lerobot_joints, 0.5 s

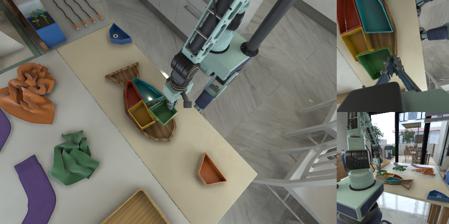R joints -37 22 -23 130 16 29 95, 381 102 903, 2 0 -100, -100 5 -2, 3. Torso joints 372. Base. Camera 652 284 1576, -32 -23 -92, -76 65 10
{"j1.pos": -37.0, "j2.pos": 22.1, "j3.pos": -22.6, "j4.pos": 130.1, "j5.pos": 15.9, "j6.pos": 29.1, "j7.pos": 94.7, "grip.pos": 3, "t1.pos": 372.1, "forward.pos": 0.0, "left.pos": 0.0, "turn_left.pos": 0.0}

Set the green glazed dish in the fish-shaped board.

{"j1.pos": -36.3, "j2.pos": 24.2, "j3.pos": -23.5, "j4.pos": 134.4, "j5.pos": 21.2, "j6.pos": 23.2, "j7.pos": 101.2, "grip.pos": 0, "t1.pos": 372.2, "forward.pos": -0.2, "left.pos": 0.0, "turn_left.pos": 0.0}
